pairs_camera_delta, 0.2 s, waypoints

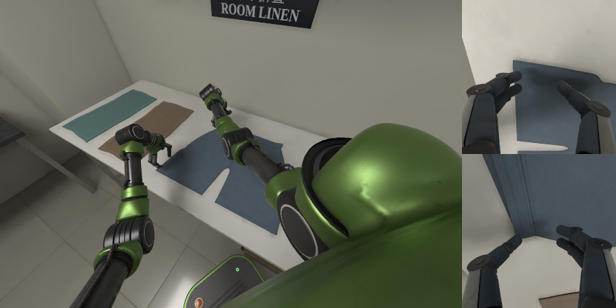R -61 -187 989, 0 64 77, -61 61 -51, 55, tips 0 -36 145, 12 35 147, -12 36 146. L -334 29 807, 0 64 77, 47 -68 56, 54, tips 0 36 145, 12 -35 147, -12 -35 147. Base. Head -35 50. Camera 1490, 0 -64 -77

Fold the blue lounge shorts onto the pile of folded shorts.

R: position x=+0 y=+11 z=+14 rotation rx=+0.1 ry=+0.1 rz=+0.2 grip=+1 thumb thumb_x=+0 thumb_y=+0 thumb_z=+1 index index_x=+0 index_y=+0 index_z=+0 middle middle_x=+0 middle_y=+1 middle_z=+0 | L: position x=+0 y=+12 z=+14 rotation rx=+0.1 ry=+0.0 rz=+0.0 grip=-1 thumb thumb_x=+0 thumb_y=+0 thumb_z=+0 index index_x=+0 index_y=+0 index_z=+0 middle middle_x=+0 middle_y=+0 middle_z=+0 | base forward=+0 left=+0 turn_left=+0.0 | head pan=+0.5 tilt=+0.0
